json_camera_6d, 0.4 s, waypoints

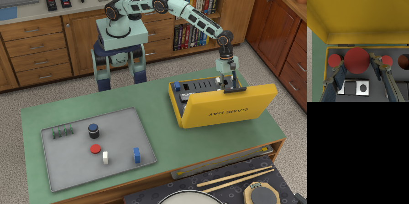R 385 -51 1743, 17 89 42, -90 31 -31, 57. Base. Camera 2294, 2 -67 -74
{"arm": {"position": [0.385, -0.051, 1.743], "rotation": [0.405, 0.328, -0.854, -0.899, 0.313, -0.306], "gripper": 0.057}, "base": [0.000, 0.000, 0.000]}

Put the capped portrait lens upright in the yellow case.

{"arm": {"position": [0.385, -0.046, 1.749], "rotation": [0.408, 0.325, -0.853, -0.899, 0.307, -0.313], "gripper": 0.048}, "base": [0.000, 0.000, 0.000]}
